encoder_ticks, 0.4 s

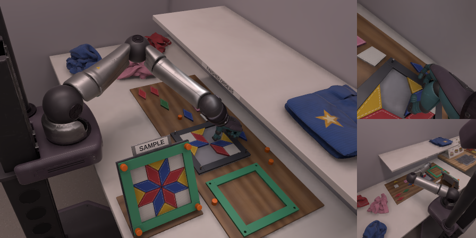R joints -30 82 -79 98 122 69 -79, 609 -116 24, 0 4 -100, 100 2 0, 28, tips 17 17 107, 17 78 108, 7 43 67, -10 41 59, -22 40 54. Torso joints 645. Base. Camera -6 -810 851, 38 67 -64, 89 -45 7
1711,2985,1155,3165,3433,2835,1153,28,17,17,107,17,78,108,7,43,67,-10,41,59,-22,40,54,645,0,0,2048

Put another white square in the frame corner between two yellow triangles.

1607,2960,1121,3189,3392,2809,1222,32,16,15,108,16,78,108,7,44,73,-10,41,63,-21,39,56,644,0,0,2048
